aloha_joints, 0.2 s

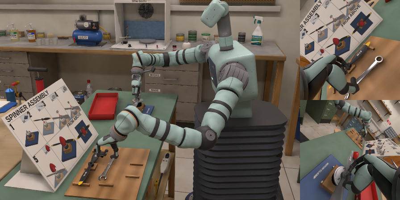R joints 69 49 -46 105 107 -81 11, 498 -65 88, 0 0 -100, 25 97 0, 2, tips 14 28 90, 17 48 91, 6 36 56. L joints 37 51 11 79 83 -94 13, 588 466 47, 1 0 -100, -98 19 -1, 14, tips 14 -20 91, 14 -58 91, 5 -37 62. Torso joints 199. Base. Camera 416 1499 683, 1 -93 -36, -100 0 -1
[0.639, 0.882, 0.189, 1.382, 1.440, -1.646, 0.234, 0.18, 0.014, -0.020, 0.091, 0.014, -0.058, 0.091, 0.005, -0.037, 0.062, 1.203, 0.854, -0.810, 1.841, 1.869, -1.422, 0.194, 0.02, 0.014, 0.028, 0.090, 0.017, 0.048, 0.091, 0.006, 0.036, 0.056, 0.199, 0.000, 0.000, 0.000]

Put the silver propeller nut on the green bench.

[0.639, 0.881, 0.188, 1.381, 1.440, -1.646, 0.233, 0.18, 0.014, -0.020, 0.091, 0.015, -0.058, 0.092, 0.005, -0.037, 0.062, 1.243, 0.770, -0.794, 1.644, 2.191, -1.621, -0.245, 0.00, 0.016, 0.034, 0.087, 0.017, 0.040, 0.087, 0.006, 0.036, 0.054, 0.199, 0.000, 0.000, 0.000]
